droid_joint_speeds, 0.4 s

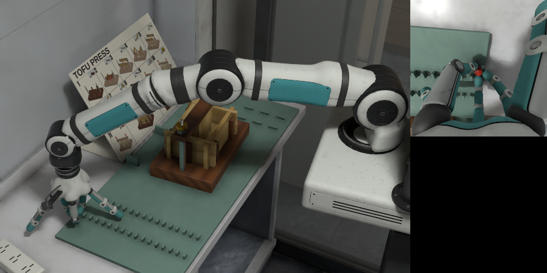R joints -20 76 45 0 59 77, 738 248 792, 0 0 -100, 54 -84 0, 17, tips 0 -16 147, 113 -36 129, 10 13 147, -10 14 147, -112 -36 130. Torso joints 701. Base. Camera 11 1234 1960, 28 -74 -61, -94 -35 0

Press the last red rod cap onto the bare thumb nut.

[0.00, 0.00, -0.01, 0.00, 0.00, 0.00, 1.00, 0.000, 0.004, 0.000, 0.000, 0.000, 0.000, -0.003, -0.004, -0.001, 0.005, -0.007, 0.000, 0.000, 0.000, 0.000, 0.000, 0.000, 0.000, 0.000]
